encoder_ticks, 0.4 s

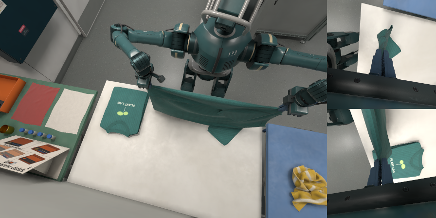R joints 136 67 -106 111 -60 110 -43, 345 -312 1181, -7 0 -100, 100 0 -7, 4. L joints 134 69 -103 112 119 -113 -43, 337 322 1178, -8 0 -100, 100 0 -8, 3. Torso joints 416. Base. Camera 706 -107 1886, -33 -14 -93, -23 97 -6
3595,2806,839,3316,1365,3304,1564,4,3568,2831,875,3328,3405,765,1564,3,416,0,0,2048

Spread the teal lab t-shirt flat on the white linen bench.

3563,2864,822,3405,1392,3313,1605,1,3534,2890,860,3416,3432,757,1604,1,416,0,0,2048
